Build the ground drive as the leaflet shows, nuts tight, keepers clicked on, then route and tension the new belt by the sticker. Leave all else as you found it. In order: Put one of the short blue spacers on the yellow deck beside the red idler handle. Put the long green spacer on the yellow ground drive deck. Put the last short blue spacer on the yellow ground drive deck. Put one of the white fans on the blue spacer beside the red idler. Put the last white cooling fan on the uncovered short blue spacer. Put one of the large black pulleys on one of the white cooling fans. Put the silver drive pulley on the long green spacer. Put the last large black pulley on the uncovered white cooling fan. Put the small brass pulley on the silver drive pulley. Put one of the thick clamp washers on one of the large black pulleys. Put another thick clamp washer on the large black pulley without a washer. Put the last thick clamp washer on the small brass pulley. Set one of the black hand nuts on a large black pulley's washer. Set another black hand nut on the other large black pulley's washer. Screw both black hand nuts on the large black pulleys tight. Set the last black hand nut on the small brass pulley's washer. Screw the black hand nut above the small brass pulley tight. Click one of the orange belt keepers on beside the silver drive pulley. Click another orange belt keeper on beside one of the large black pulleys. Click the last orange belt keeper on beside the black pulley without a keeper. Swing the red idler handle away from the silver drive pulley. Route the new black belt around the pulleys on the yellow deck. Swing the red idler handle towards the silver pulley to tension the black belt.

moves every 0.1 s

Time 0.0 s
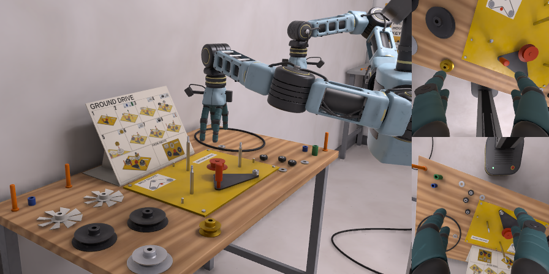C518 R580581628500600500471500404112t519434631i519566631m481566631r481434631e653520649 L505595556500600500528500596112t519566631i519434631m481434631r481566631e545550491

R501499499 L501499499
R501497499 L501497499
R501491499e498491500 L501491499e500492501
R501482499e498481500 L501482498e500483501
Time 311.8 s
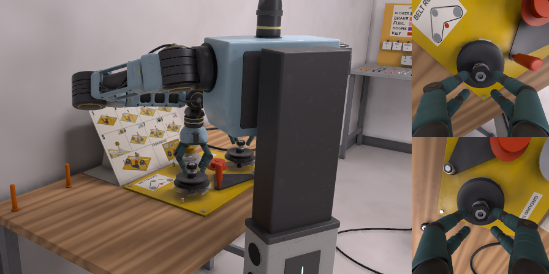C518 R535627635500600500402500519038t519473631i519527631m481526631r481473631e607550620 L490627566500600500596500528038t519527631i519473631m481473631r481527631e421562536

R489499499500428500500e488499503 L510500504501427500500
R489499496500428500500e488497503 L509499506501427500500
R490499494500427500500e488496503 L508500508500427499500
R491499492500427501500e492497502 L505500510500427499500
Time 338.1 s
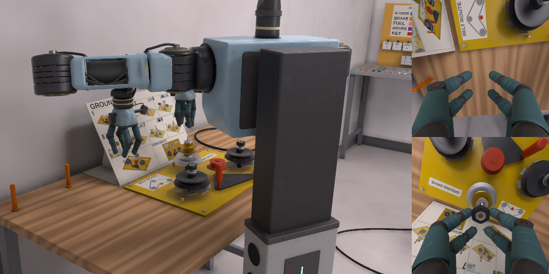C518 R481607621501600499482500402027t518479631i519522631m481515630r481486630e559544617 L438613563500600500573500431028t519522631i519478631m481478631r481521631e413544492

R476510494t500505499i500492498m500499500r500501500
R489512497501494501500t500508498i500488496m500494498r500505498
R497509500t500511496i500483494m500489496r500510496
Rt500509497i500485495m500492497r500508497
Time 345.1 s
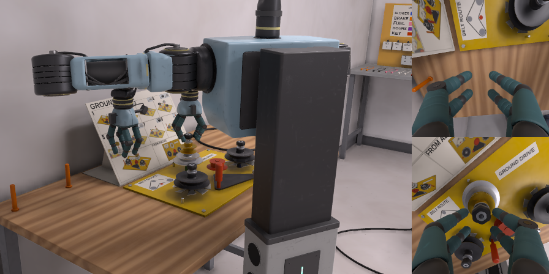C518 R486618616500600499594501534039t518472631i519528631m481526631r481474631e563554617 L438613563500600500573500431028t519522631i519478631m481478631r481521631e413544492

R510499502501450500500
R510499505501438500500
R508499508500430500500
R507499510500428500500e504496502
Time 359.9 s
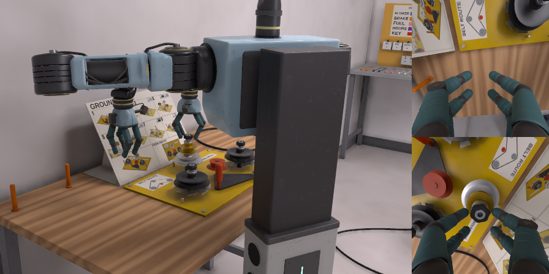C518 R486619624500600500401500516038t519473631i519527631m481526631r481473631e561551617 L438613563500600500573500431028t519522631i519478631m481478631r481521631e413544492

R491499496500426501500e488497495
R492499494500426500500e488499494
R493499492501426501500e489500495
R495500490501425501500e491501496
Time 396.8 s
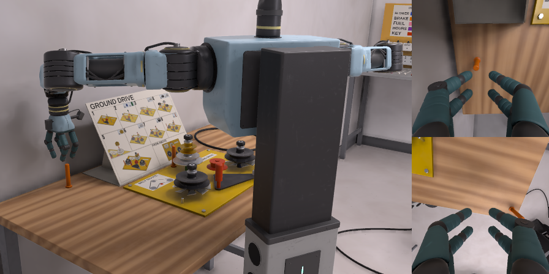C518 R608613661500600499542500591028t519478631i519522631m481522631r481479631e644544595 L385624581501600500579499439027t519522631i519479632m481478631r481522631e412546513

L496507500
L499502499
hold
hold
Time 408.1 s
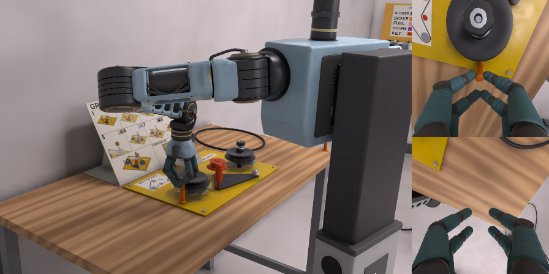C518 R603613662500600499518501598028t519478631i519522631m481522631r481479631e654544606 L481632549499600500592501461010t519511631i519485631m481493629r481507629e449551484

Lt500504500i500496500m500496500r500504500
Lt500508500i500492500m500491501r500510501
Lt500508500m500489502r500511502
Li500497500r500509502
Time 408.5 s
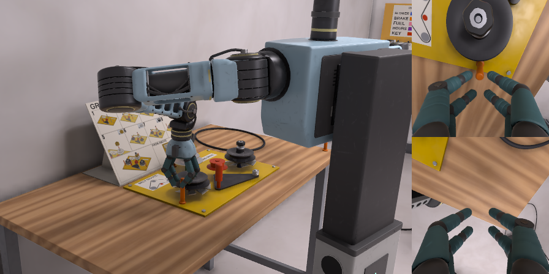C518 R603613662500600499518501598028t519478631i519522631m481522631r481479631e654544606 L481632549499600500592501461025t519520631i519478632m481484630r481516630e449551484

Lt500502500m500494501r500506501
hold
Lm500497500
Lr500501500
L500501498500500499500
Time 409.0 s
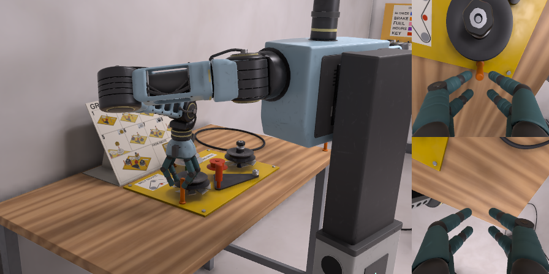C518 R603613662500600499518501598028t519478631i519522631m481522631r481479631e654544606 L481632549499600500592501461026t519521631i519478632m481479631r481520631e449551484

L499501498r500501500
hold
L499500498
hold
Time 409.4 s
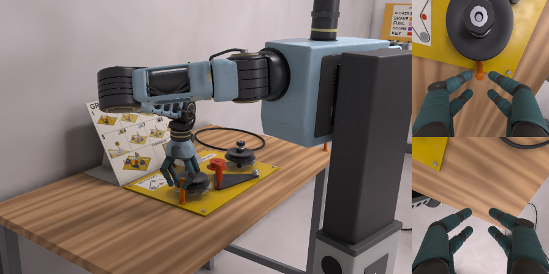C518 R603613662500600499518501598028t519478631i519522631m481522631r481479631e654544606 L480632548500600500592500461026t519521631i519478632m481479631r481521631e449551483

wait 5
L500499498500500499500t500494500i500506499m500505500r500495500
Lt500490500m500511500r500490500
Lt500495500i500506499
L500500499t500495500i500505500m500504500r500496500
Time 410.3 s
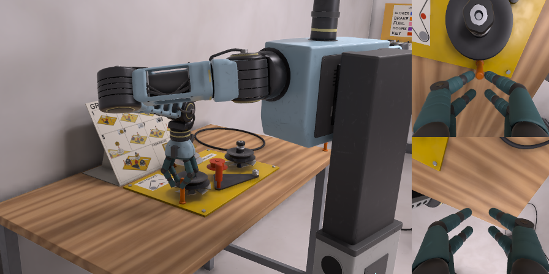C518 R603613662500600499518501598028t519478631i519522631m481522631r481479631e654544606 L480632548501600500592499461014t519514631i519483631m481487631r481514631e449551483

Lt500497500i500504500m500503500r500497500
Li500504500
Lt500498499i500503499m500503499r500497499
Lt500495498i500508497m500508497r500493497
Lt500492496i500513494m500512495r500489495
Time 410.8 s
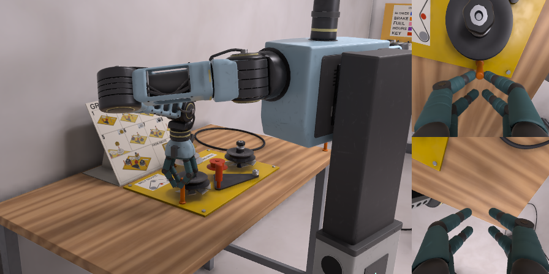C518 R603613662500600499518501598028t519478631i519522631m481522631r481479631e654544606 L480632548501600500592499461010t519512631i519486631m481491630r481510630e449551483

hold
Lt500492497i500513495r500492497
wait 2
Lt500486493i500522489m500516491r500484491
L500501499t500479489i500532481m500526483r500474483
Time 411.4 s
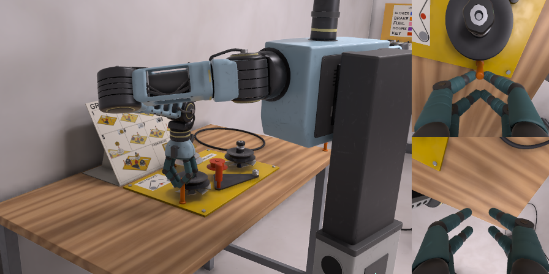C518 R603613662500600499518501598028t519478631i519522631m481522631r481479631e654544606 L480632548501600500592499461008t519511630i519487630m481495629r481506629e449551483

L500504499
L500507499t500479489i500533480m500526482r500473482
L500509498
L500511498t500479488i500533479m500526481
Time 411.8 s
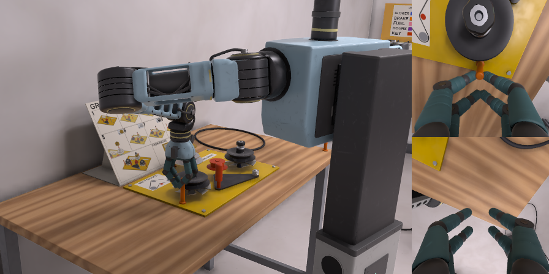C518 R603613662500600499518501598028t519478631i519522631m481522631r481479631e654544606 L480633548500600501592500461007t519510630i519487630m481495628r481505628e449551483

L500513498499500500500m500527481r500473481
L500513499t500477487i500534477m500528479r500471479
L500513499t500474485i500538473m500532474r500467474
L500512499t500470481i500543466m500537467r500463467
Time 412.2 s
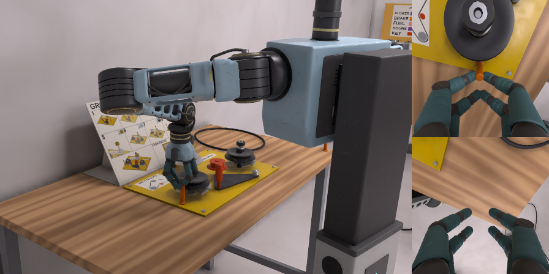C518 R603613661500600500518500598028t519478631i519522631m481522631r481479631e654544607 L481634548500600502592500461006t518510629i519487629m481496628r481505628e449552483

L500508499t500469479i500545462m500539463r500461463
L499505499t500468478i500546461m500539461r500461461
L499501499
L500499499m500539461
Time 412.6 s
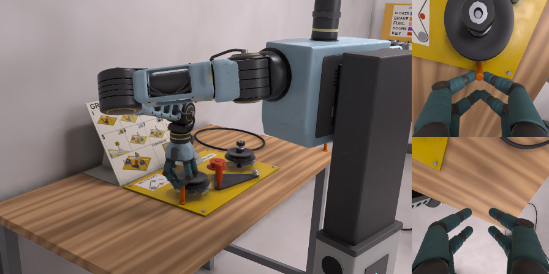C518 R603613662500600499518501598028t519478631i519522631m481522631r481479631e654544607 L480633548501600501592500461006t518510629i519488629m481496628r481505628e449552483

L500499499
hold
hold
L500499500t500470480i500544464m500537465r500462465
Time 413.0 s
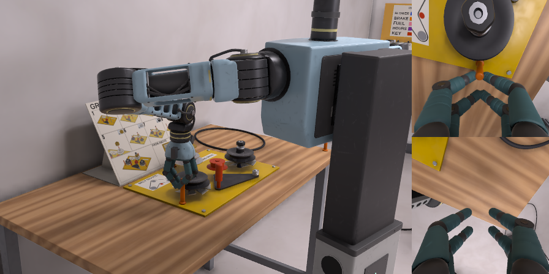C518 R603613662500600499518501598028t519478631i519522631m481522631r481479631e654544606 L480633548500600500592500461006t518510629i519487629m481496628r481505628e449551483

Lt500474485i500539473m500533474r500467474
L500498500500500501500t500479489i500533480m500526481r500473481
L500496499t500484493i500525487m500519488r500481488
L500495499t500490496i500516493m500511494r500489494
L500495499t500493498i500511496m500506497r500494497e500495503
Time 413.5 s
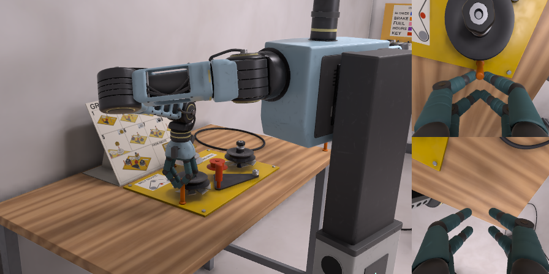C518 R603613662500600499518501598028t519478631i519522631m481522631r481479631e654544606 L480633548499600500592500461008t518511630i519487630m481495629r481506628e449551483

L500495499t500494498i500509497m500504498r500496498
Lt500495498i500507497m500502499r500497499
Lt500495499i500506498m500501500r500499500
Li500505498m500501500r500499500
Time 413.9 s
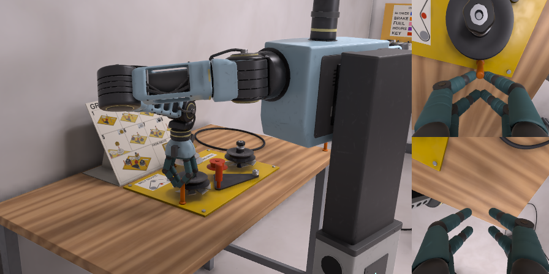C518 R603613662500600499518501598028t519478631i519522631m481522631r481479631e654544606 L480632548499600500592500461009t518512631i519487631m481494629r481507629e449550484

Lt500496499i500504499m500501500r500499500
Lm500501500r500500501
Li500503499m500499500
hold
Lt500498499i500502499m500500499
Lt500501500i500501500m500501500
Lt500502500i500498500m500498500r500502499
Lt500504500i500496500m500496501r500505500
Lt500507500i500491500m500490501r500510500
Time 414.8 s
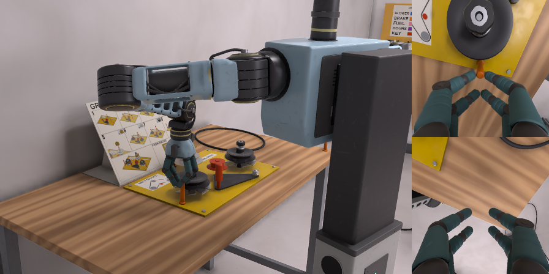C518 R603613662500600499518501598028t519478631i519522631m481522631r481479631e654544606 L480631548499600500592500461014t518515632i519484631m481491630r481509630e449550484

Li500495500m500490501r500510501
Li500498500
Lr500504501
Lt500500499m500498500
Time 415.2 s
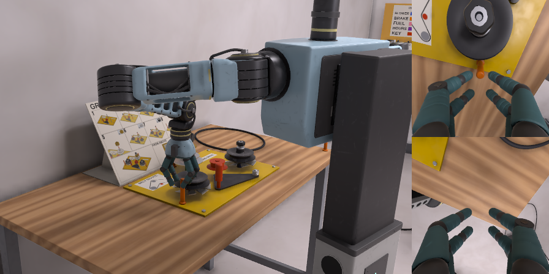C518 R603613662500600499518501598028t519478631i519522631m481522631r481479631e654544606 L480631548499600500592500461024t518520631i519480631m481481631r481519631e449550483

Lm500498500r500502500
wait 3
R507502503 L500491499
R515505509 L500481499
R528510519 L500466499500500499500
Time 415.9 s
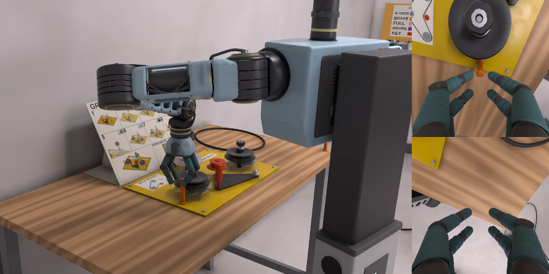C518 R605614663500600499518501598028t519478631i519522631m481522631r481479631e654544606 L480629548499600500592500461024t518520631i519480631m481480631r481520631e449549483

R538514527 L500456499
R546518532501501500500 L501457499
R550519535 L501465498
R551520536 L501479498
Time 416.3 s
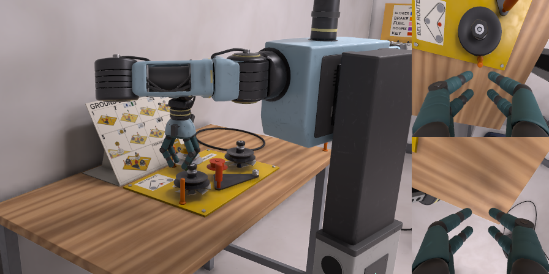C518 R619620673499600499518501598028t519478631i519522631m481522631r481479631e653545607 L481615548500600500592500461024t518520631i519480631m481480631r481520631e449544480

R549518534
R540514527
R529510519
R516505510
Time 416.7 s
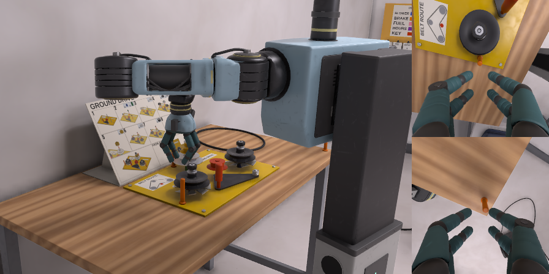C518 R633625683499600499519501598028t519478631i519522631m481522631r481479631e647548611 L481613548500600500592500461024t518520631i519480631m481480631r481520631e449543480

R507502504
hold
hold
hold
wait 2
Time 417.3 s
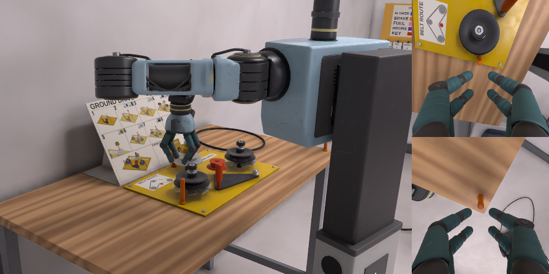C518 R636626685500600500518500598028t519478631i519522631m481522631r481479631e646549612 L481613548500600500592500461024t518520631i519480631m481480631r481520631e449543480

R499498498
hold
R499498498
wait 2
R499503499
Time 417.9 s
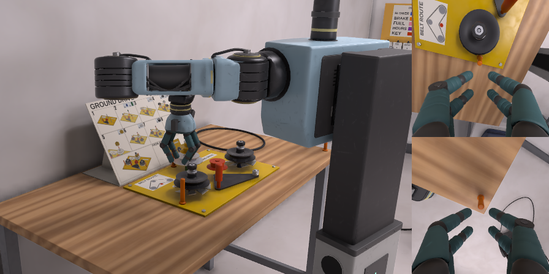C518 R636626685500600500518500598028t519478631i519522631m481522631r481479631e646549612 L481613548500600500592500461024t518520631i519480631m481480631r481520631e449543480

R499508499500501500500
R499515499
R500519499
R500519498
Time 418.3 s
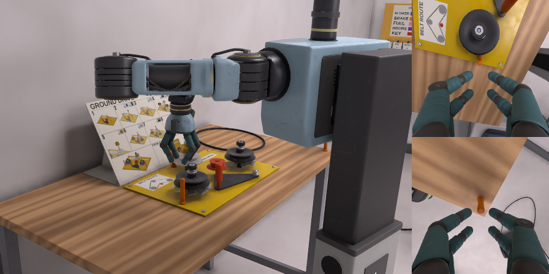C518 R635631685500600500519500598028t519478631i519522631m481522631r481479631e644551613 L481613548500600500592500461024t518520631i519480631m481480631r481520631e449543480

R500514498
R500508498
hold
hold
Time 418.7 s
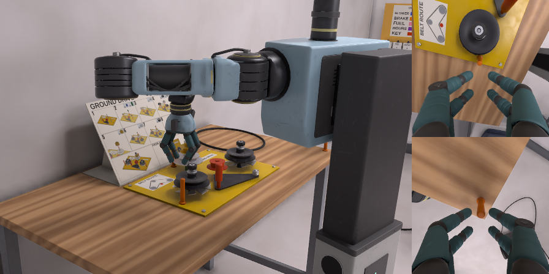C518 R635635685500600500519500598028t519478631i519522631m481522631r481479631e643553613 L481613548500600500592500461024t518520631i519480631m481480631r481520631e449543480

Rt500506500i500494500m500494500r500505500
Rt500503500i500498500m500498500r500502500
Rt500505498i500493498m500493498r500507498
Rt500505500i500495500m500495500r500504500
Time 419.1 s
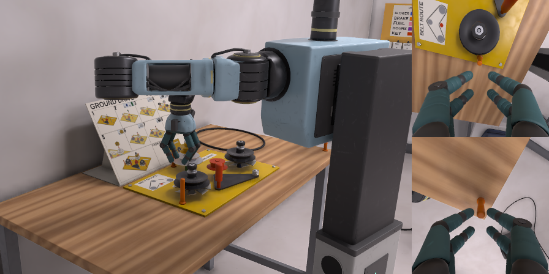C518 R635635685500600500519500598018t519483630i519517630m481518630r481483630e643553613 L481613548500600500592500461024t518520631i519480631m481480631r481520631e449543480

hold
Ri500497501m500497501r500502501
Rt500504500i500496500m500496500r500503500
Ri500496500m500496500r500504500
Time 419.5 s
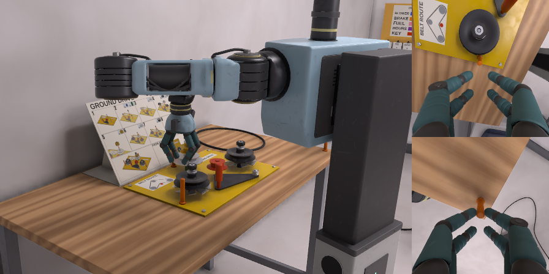C518 R635635685500600500519500598011t519487631i519514631m481513631r481486631e643553613 L481613548500600500592500461024t518520631i519480631m481480631r481520631e449543480

Rt500501499i500498499m500499499r500501499
Rt500504498i500493497m500495498r500505498
Rt500507497i500488495m500491496r500509496
Rt500509497i500487495m500490496r500510496
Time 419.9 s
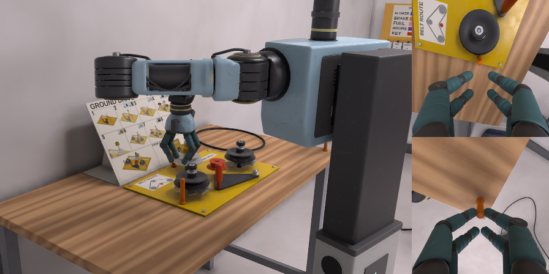C518 R635635685500600500519500598009t519488631i519513631m481507628r481492628e643553613 L481613548500600500592500461024t518520631i519480631m481480631r481520631e449543480

Rm500492497
Ri500487495
Rr500505498
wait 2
R498493497
R494487495501498500500
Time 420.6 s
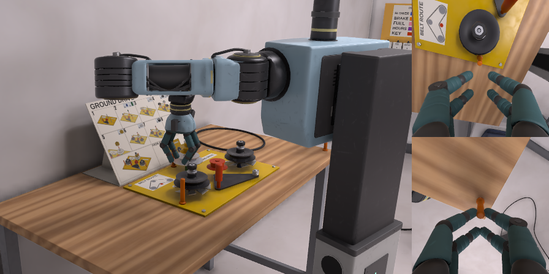C518 R635634684500600500519500598009t519488631i519513631m481506628r481493628e643552613 L481613548500600500592500461024t518520631i519480631m481480631r481520631e449543480

R480485489501494500500
R466487482500489500500e511489494
R453490475500486500500e508490497
R447492472500484500500
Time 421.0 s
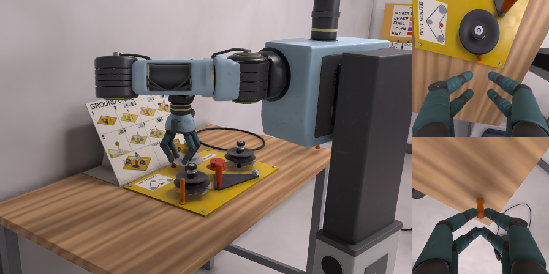C518 R625630680500600501509499600009t519488631i519513631m481506628r481493628e647549611 L481613548500600500592500461024t518520631i519480631m481480631r481520631e449543480

R444493470500483500500
R443494470499483500500
R443494470499483501500
R443494470499483501500
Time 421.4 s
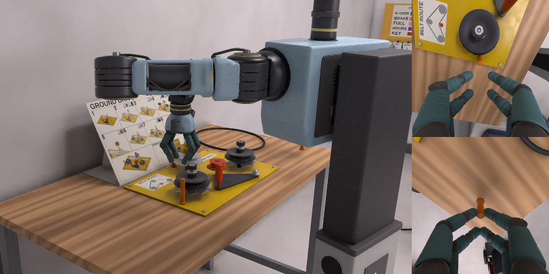C518 R604628670500600501486499599009t519488631i519513631m481506628r481493628e647548611 L481613548500600500592500461024t518520631i519480631m481480631r481520631e449543480

R443493470500482501500
R443493470500482500500
R443493470500483500500e476499513
R443494471499483500500
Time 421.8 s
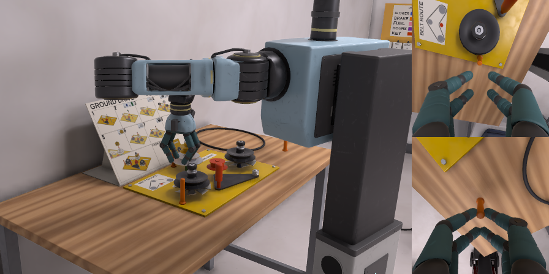C518 R586626661500600501469499595009t519488631i519513631m481506628r481493628e642548614 L481613548500600500592500461024t518520631i519480631m481480631r481520631e449543480

R444494470499483500500
R444494470499483500500
R446494472500483501500
R450495474500485501500
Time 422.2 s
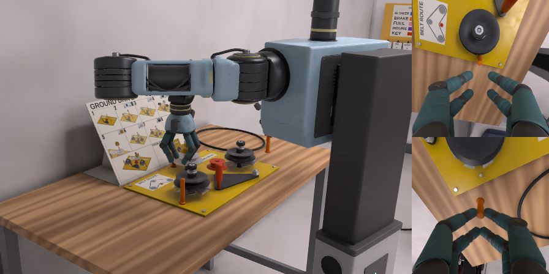C518 R564624651501600500448500585009t519488631i519513631m481506628r481493628e632548618 L480613548500600500592500461024t518520631i519480631m481480631r481520631e449544480

R460496479500488501500
R472496484500491501500
R484498490
hold
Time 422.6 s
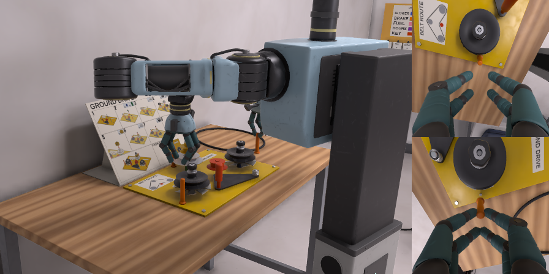C518 R555623646500600500440500580009t519488631i519513631m481506628r481493628e625549620 L480613548500600500592500461024t518520631i519480631m481480631r481520631e449544480

R499499498
hold
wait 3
R501500500
hold
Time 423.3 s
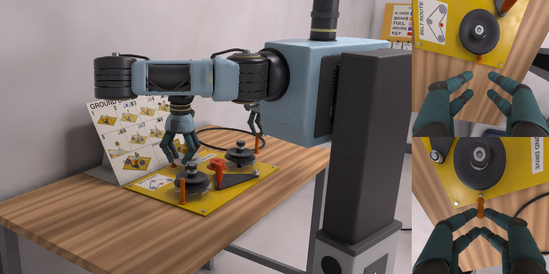C518 R555623646500600500440500580009t519488631i519513631m481506628r481493628e625549620 L480613548500600500592500461024t518520631i519480631m481480631r481520631e449544480

hold
hold
R498502497500500499500
R495505495501500499500
R494507494
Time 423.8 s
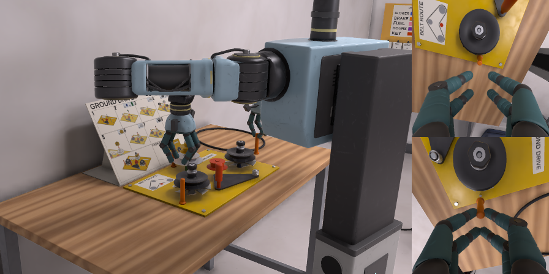C518 R554624646500600500440500580009t519488631i519513631m481506628r481493628e624550621 L481613548500600500592500461024t518520631i519480631m481480631r481520631e449544480

R494508494501500499500
R496507496e492500501
R498507497
R500508499
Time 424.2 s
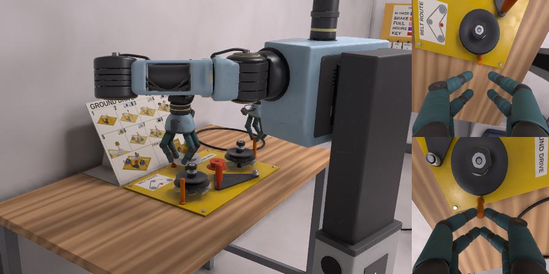C518 R552627645501600501439500580009t519488631i519513631m481506628r481493628e621550621 L480613548500600500592500461024t518520631i519480631m481480631r481520631e449543480

R501511499
R501511499
R501512499
hold
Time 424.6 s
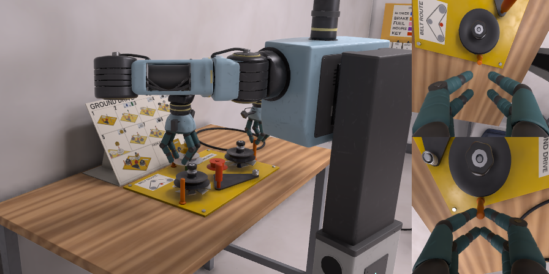C518 R552630645501600501440500580009t519488631i519513631m481506628r481493628e621551621 L481613548500600500592500461024t518520631i519480631m481480631r481520631e449543480

hold
R501500499
R501499498
hold
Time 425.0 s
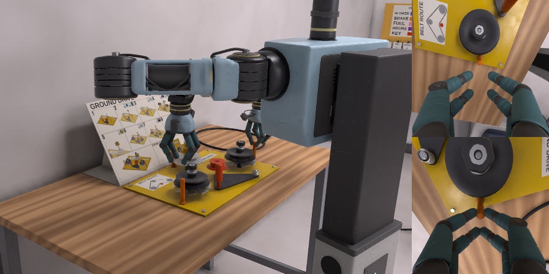C518 R552632645501600501440500580009t519488631i519513631m481506628r481493628e620552621 L480613548500600500592500461024t518520631i519480631m481480631r481520631e449543480

hold
Rt500504499i500493498m500497499r500503499
Rt500499500i500501500m500499500r500499500
Rt500498500i500502500m500502500r500498500
